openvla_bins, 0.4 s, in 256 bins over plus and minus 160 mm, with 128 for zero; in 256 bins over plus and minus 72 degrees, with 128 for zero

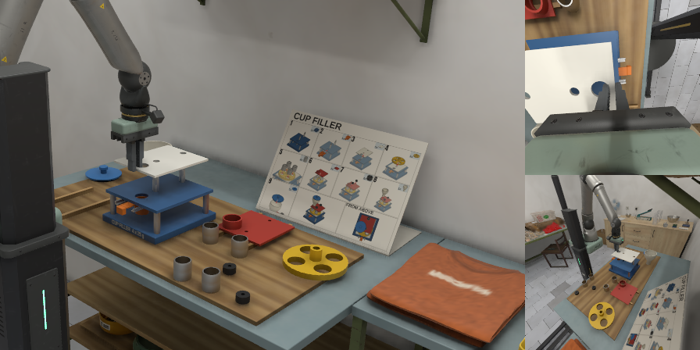R -313 -24 1716, -6 94 35, -63 24 -74, 10. Base. Camera 1590, 5 -93 -35

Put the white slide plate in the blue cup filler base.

127 133 131 128 128 128 0 128 128 128
